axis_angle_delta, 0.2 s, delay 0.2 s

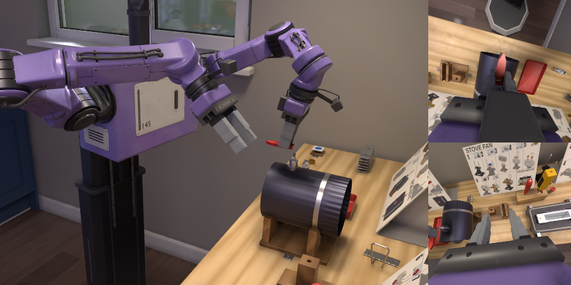R 527 -166 358, 69 14 -71, 20 -98 0, 42. L 489 90 273, -21 -5 -98, -25 97 1, 21. Base. Camera 983 -859 686, -56 74 -37, 79 62 3

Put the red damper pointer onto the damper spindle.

right position: 0.0 0.0 0.0
left position: 1.5 0.5 -0.7; rotation: -0.20 -0.23 -0.95 1.6; gripper: 0.0
